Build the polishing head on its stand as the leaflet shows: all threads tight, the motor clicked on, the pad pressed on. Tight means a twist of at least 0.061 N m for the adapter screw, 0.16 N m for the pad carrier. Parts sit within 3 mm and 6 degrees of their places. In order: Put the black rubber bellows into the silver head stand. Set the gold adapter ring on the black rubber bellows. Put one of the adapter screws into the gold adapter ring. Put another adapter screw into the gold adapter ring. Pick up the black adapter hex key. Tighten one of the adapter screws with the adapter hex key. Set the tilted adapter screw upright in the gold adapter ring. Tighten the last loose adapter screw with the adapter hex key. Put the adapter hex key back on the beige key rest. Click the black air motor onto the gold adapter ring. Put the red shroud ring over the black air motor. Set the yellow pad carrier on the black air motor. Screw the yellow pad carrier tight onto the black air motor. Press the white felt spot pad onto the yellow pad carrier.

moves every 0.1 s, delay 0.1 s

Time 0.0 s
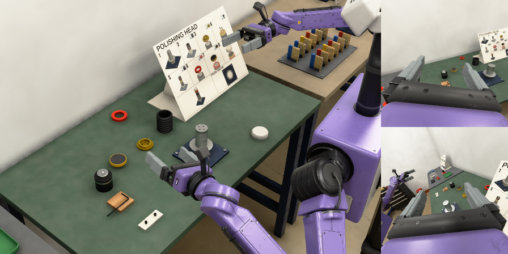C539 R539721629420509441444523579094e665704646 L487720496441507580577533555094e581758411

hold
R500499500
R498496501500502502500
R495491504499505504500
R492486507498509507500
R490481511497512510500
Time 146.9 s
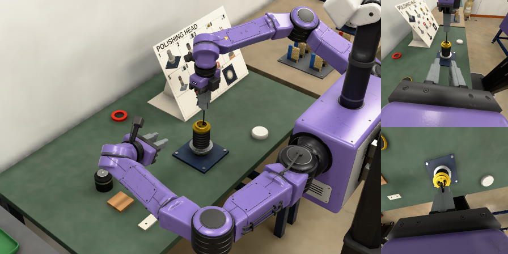C539 R515753588500600500576500565004e591698624 L483747540548538579581516443025e515724437

R501501501500575500500
R500501501500574500500
R500501500500574499500e499501499
R500501500500574500500
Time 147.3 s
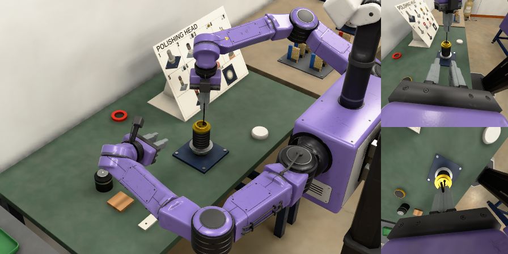C539 R515753588500600500596500473004e591699625 L483747540548538579581516443025e515724437

R501501500500574500500
R501501500500573500500
R501501500500565500500
R500501500500552500500
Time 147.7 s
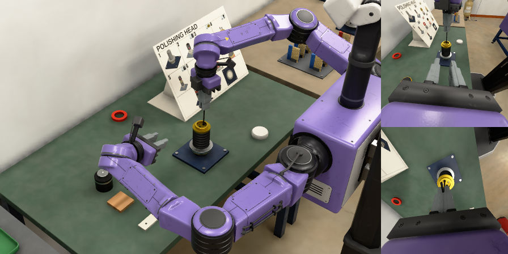C539 R516753588500600500543501410004e591700625 L483747540548538579581516443025e515724437

R500498500500530500500
R500496501500509500500
R500495501500486500500
R500495501500469500500
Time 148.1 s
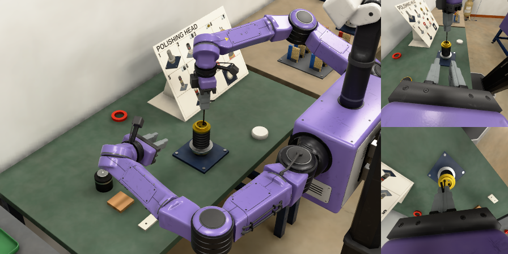C539 R516753588500600500521500402004e591700625 L482747540548538579581516443025e515724437

R500497500500451500500
R500498500500438500500
R500498500500430500500
R500498500500428500500
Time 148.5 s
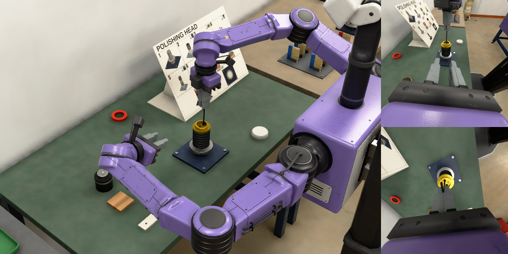C539 R515752588500600500578500437004e591698625 L483747540548538579581516443025e515724437

R500498500500427500500
R500498500500427500500
R500498500500427500500
R500498500501427500500
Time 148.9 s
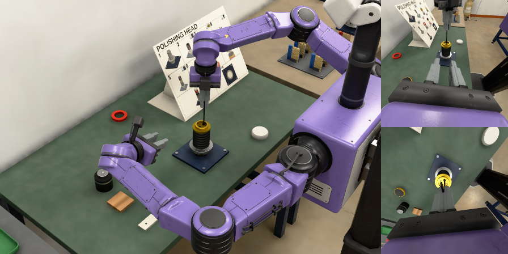C539 R515751588500600500600500507004e591697624 L483747540548538579581516443025e515724437

R500499500500427500500
R500499500500426500500
R500500500500426500500
R500500500500426500500
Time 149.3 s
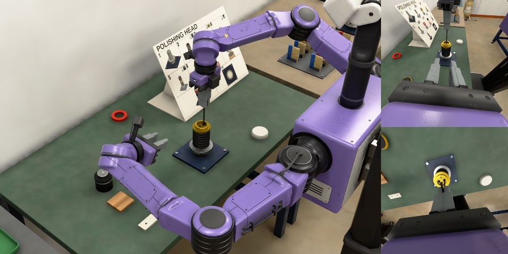C539 R515751588500600500550500586004e592696623 L483747540548538579581516443025e515724437

R500500500500427500500
R500500500500427500500
R500500500500427500500
R501500500500427500500
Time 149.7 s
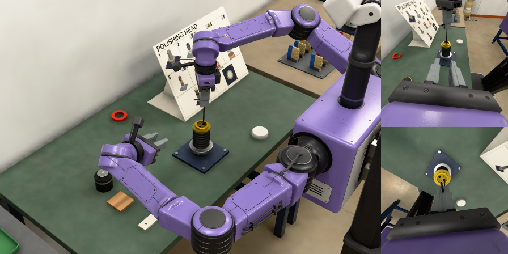C539 R515751588500600500478500597004e592695623 L483747540548538579581516443025e515724437

R501500500500427500500
R501500500500427500500
R501500500500426500500
R501501500500426499500
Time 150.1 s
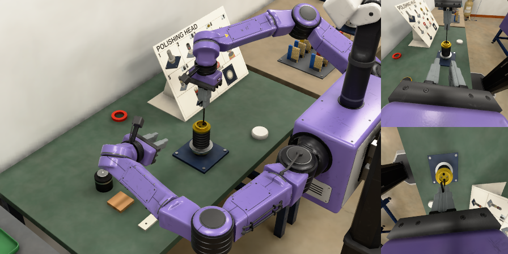C539 R515751588500600500412500547004e592694623 L483747540548538579581516443025e515724437

R500501500500427499500
R500502500500429499500
R500501500500436500500
R501502500500448500500
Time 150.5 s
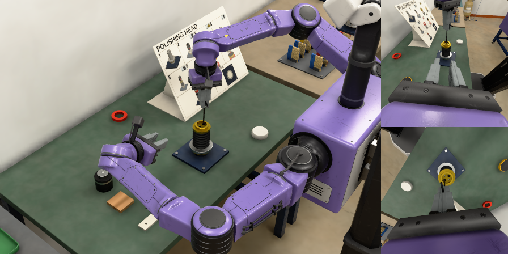C539 R515752588500600500410500456004e592694622 L483747540548538579581516443025e515724437

R501503500500467500500
R501505500500483500500
R500505500
R500504500
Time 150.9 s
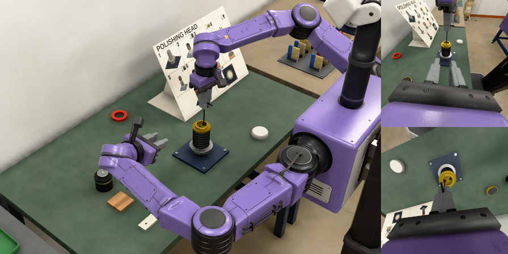C539 R516753588500600500427500432004e592694623 L483747540548538579581516443025e515724437

hold
hold
hold
R500501500500515500500
R500501500500531500500
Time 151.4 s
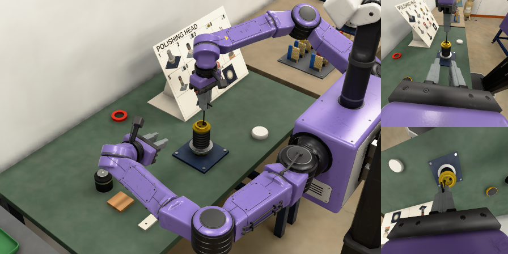C539 R516753588500600500427500431004e592694623 L483747540548538579581516443025e515724437

R500501500500550500500
R500501501500563500500
R500501501500571500500
R500501501500574500500
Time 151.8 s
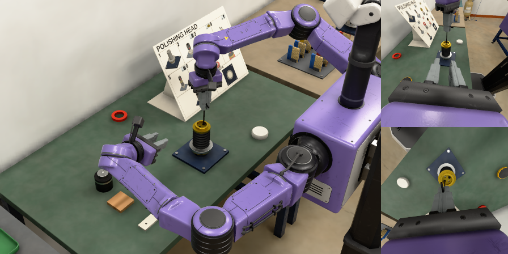C539 R516754588500600500404500472004e592695623 L483747540548538579581516443025e515724437

R500501501500574500500
R500501501500574500500
R500501501500574500500
R500501501501575500500
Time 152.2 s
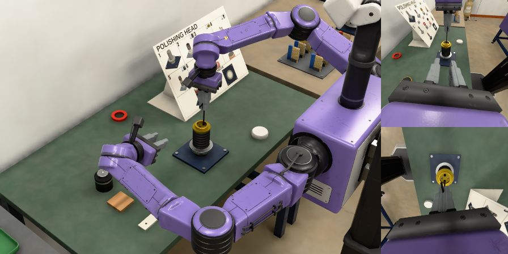C539 R515754588500600500423500564004e592696624 L483747540548538579581516443025e515724437

R500501501501575500500
R500501501501575500500
R500501501500574500500
R500501501500574500500
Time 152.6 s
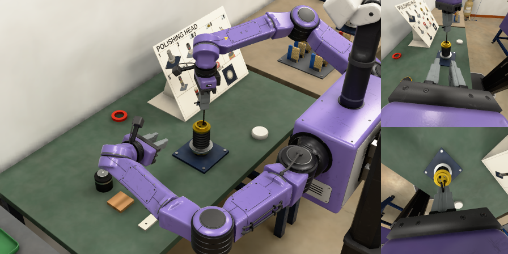C539 R515754588500600500500500600004e591697624 L483747540548538579581516443025e515724437

R500501501500574500500
R500501501500574500500
R501501501500574500500
R501501501500574500500
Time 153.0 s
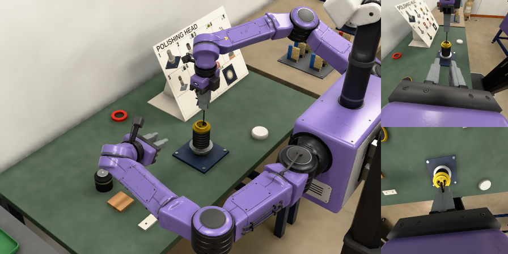C539 R515754588500600500576500565004e591698625 L483747540548538579581516443025e515724437

R501501501500574499500
R500501501500575499500
R500501500500575499500
R501501500501574500500
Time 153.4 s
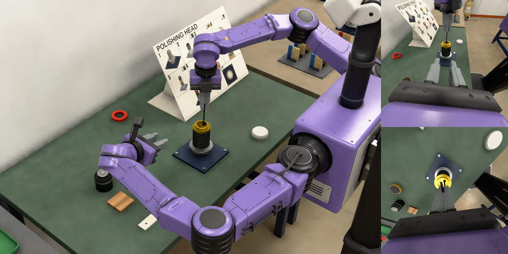C539 R515754588500600499600500494004e591699625 L483747540548538579581516443025e515724437

R501501500501574500500
R501501500500572500500e500502501
R500501501500564500500
R500501501500552500500
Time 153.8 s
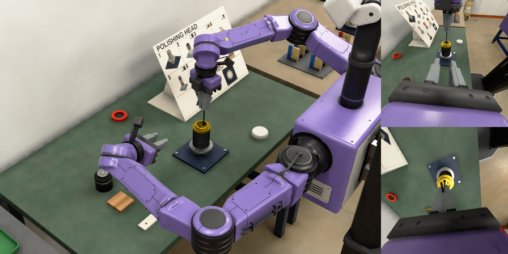C539 R516754588500600500560501420004e591700626 L483747540548538579581516443025e515724437

R500498500500531500500
R500496500500509500500
R500495500500486500500
R500495500500468500500
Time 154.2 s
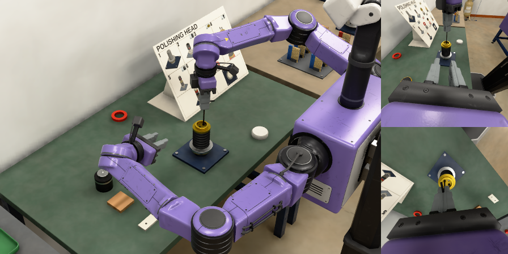C539 R516753588500600500521500402004e591700625 L482747540548538579581516443025e515724437

R501497500500451500500
R501498500500438500500
R500498501500431500500
R499498501500428500500
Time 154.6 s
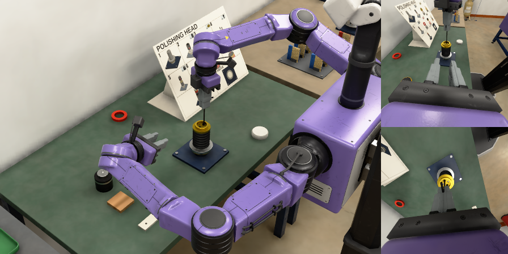C539 R516752588500600500571500429004e591699625 L483747540548538579581516443025e515724437

R500498500500427500500
R500498500500427500500
R500498500500427500500
R500498500500427500500
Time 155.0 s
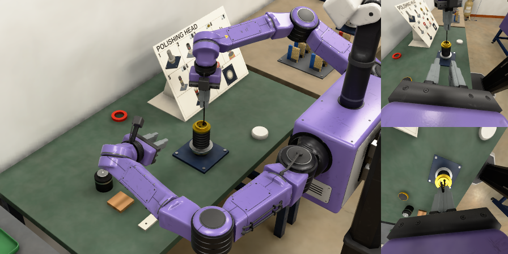C539 R516752588500600500600500507004e591697624 L483747540548538579581516443025e515724437

R500499500500426500500
R500500500500426500500
R500500500500426500500
R500500500500427500500
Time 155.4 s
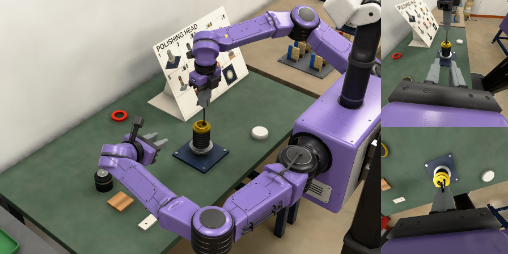C539 R515751588500600500568500574004e592696623 L483747540548538579581516443025e515724437

R500499500500427500500
R500499499500427500500
R500499499500427500500
R500500500500427500500
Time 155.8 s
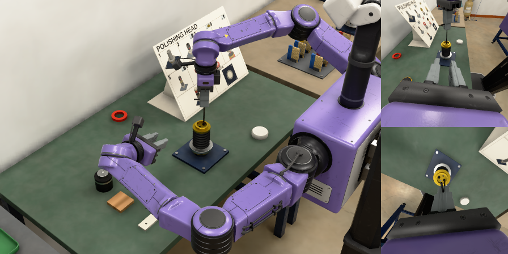C539 R515751588500600500488500599004e592695623 L483747540548538579581516443025e515724437

R501501500500427500500
R501501500500426500500
R501501500500426499500
R501501500500427499500
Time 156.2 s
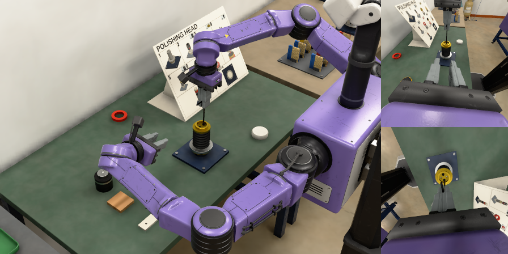C539 R515751588500600500417499556004e592694623 L483747540548538579581516443025e515724437

R500501500500427499500
R500501500500428500500
R500501500500436500500
R501502501500448500500
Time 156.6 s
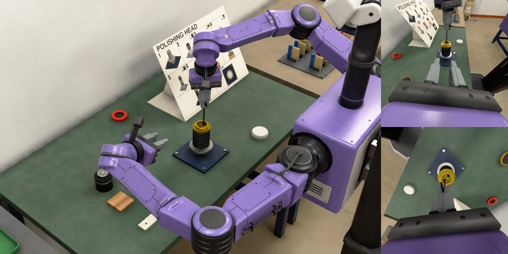C539 R515752588500600500404500474004e592694623 L483747540548538579581516443025e515724437

R501503501500467500500
R500505500
R500505500
R500504500500499500500
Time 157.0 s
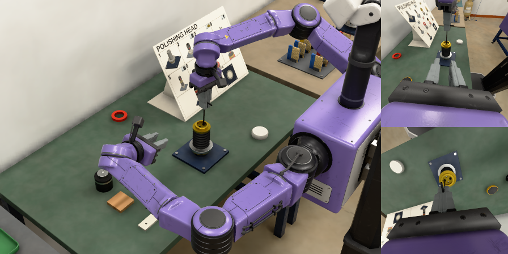C539 R516753588500600500426500432004e592694623 L483747540548538579581516443025e515724437

R500504500
hold
hold
R500501500
R500499500
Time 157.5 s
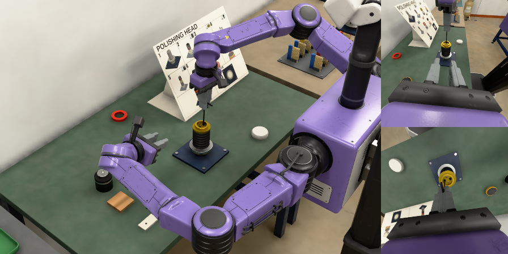C539 R516753588499600501427500431004e592694623 L483746540548538579581516443025e515724437

hold
hold
R500500500
R500502500
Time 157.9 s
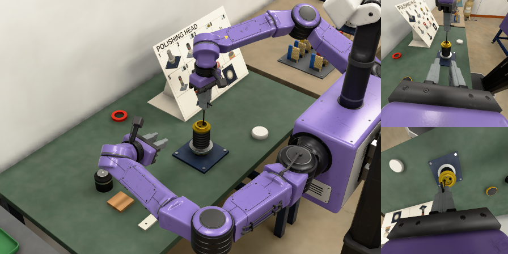C539 R516753588500600500427500431004e592694623 L483747540548538579581516443025e515724437

R500504500
R500504500
hold
hold
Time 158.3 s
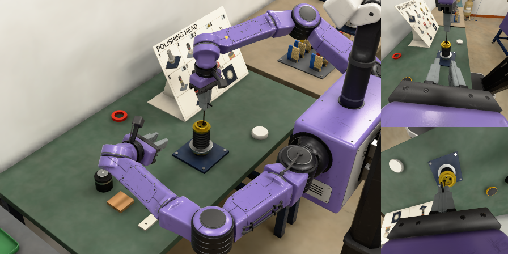C539 R516754588500600500427500432004e592695623 L483746540548538579581516443025e515724437

hold
R500501500500514500500
R500501500500530500500
R500501500500550500500
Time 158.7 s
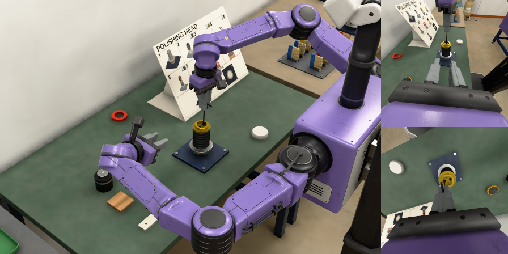C539 R516754588500600500419500442004e592695623 L483747540548538579581516443025e515724437

R500501500500563500500
R500501501500571500500
R500501501500574500500
R500501501500574500500
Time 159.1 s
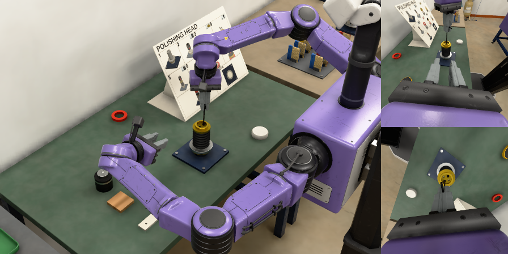C539 R515754588500600500401500515004e592695623 L483747540548538579581516443025e515724437

R500501501500574500500
R500501501500574500500
R500501501500574500500
R500501501500574500500
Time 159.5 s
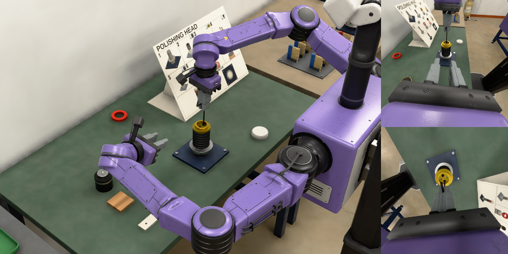C539 R515754588500600500439500579004e591696623 L483747540548538579581516443025e515724437

R500501501501574500500
R500501501501575500500
R500501501501574500500
R500501501500574500500
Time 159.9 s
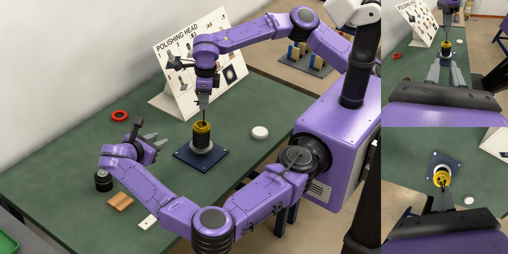C539 R515754588500600500532500595004e591697624 L483747540548538579581516443025e515724437

R500501501500574500500
R501501501500574500500
R501501501500574500500
R501501500500574500500
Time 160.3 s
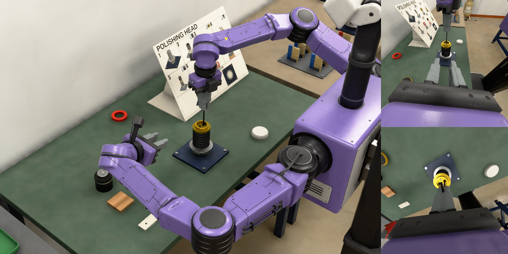C539 R515754588500600500593500537004e591699625 L483747540548538579581516443025e515724437

R501501500500574500500
R500501500500574500500
R500501500500574500500
R500501500500574500500
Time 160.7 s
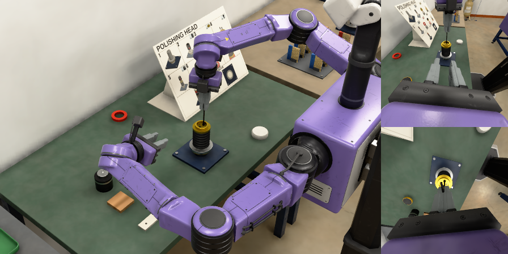C539 R516754588499600500593501463004e591700625 L483747540548538579581516443025e515724437

R500501500500573500500
R500501500500565500500
R500501500499553500500
R500498500e501499500
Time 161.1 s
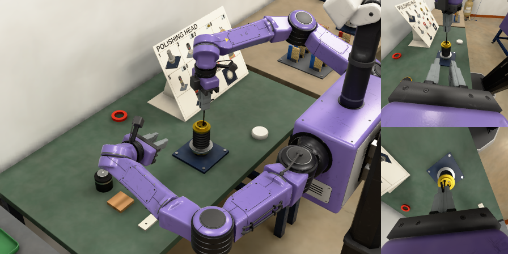C539 R516754588500600501536501407004e591701626 L483747540548538579581516443025e515724437

R500496500500509500500
R500495500500486500500
R500495500500470500500
R501496500500453500500
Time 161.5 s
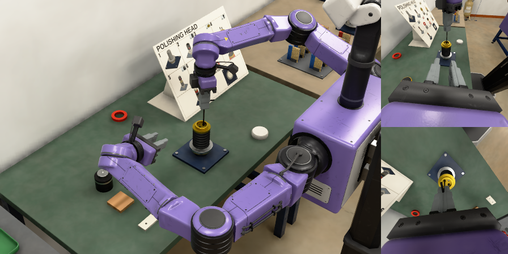C539 R515753588500600500528500404004e591701625 L482747540548538579581516443025e515725437

R501497501500442500500
R500497501500434500500
R499497500500432500500
R500498499500431500500
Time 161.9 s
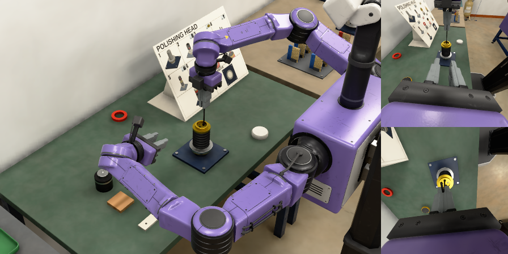C539 R516752588500600500587500451004e591698625 L483747540548538579581516443025e515725437

R500499500500431500500
R500500500500431500500
R500501501500432500500
R500502500500440500500
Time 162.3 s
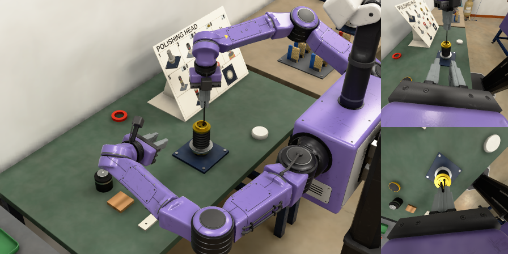C539 R515752588500600500598500520004e591697624 L483747540548538579581516443025e515725437

R500503500500451500500
R500505500500469500500
R500506500
R500506500500495500500
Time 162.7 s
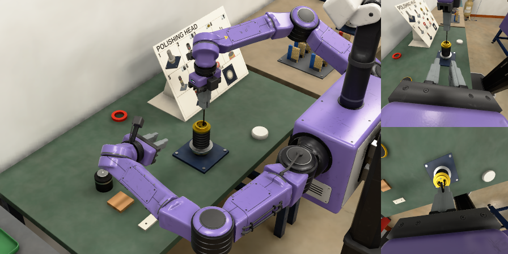C539 R515753588500600500574500567004e591697624 L483747540548538579581516443025e515725437

hold
hold
hold
R500501501500512500500
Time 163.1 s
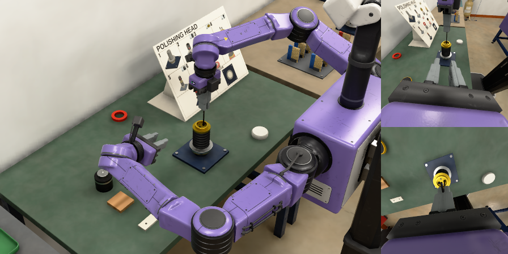C539 R515754588500600500573500569004e591698624 L483747540548538579581516443025e515725437

R500501501500526500500
R501501501500542500500
R501501501500551500500
R501501501500551500500
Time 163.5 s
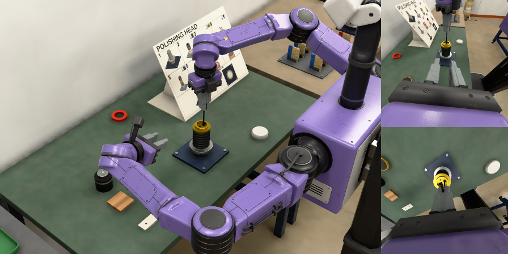C539 R515754588500600500590500543004e591698624 L483747540548538579581516443025e515725437

R500501500500544500500
R500501500500529500500
hold
hold
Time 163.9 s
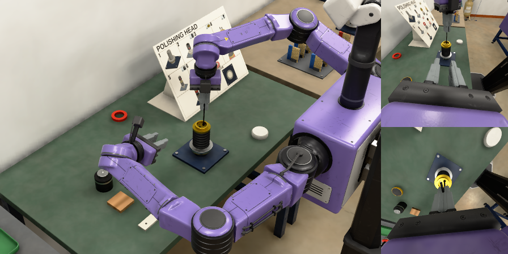C539 R515754588500600500600500498004e591699625 L483747540548538579581516443025e515725437

hold
R500501500500501500500
hold
R500501500500497500500
R500500500500490500500
R500500500500488500500
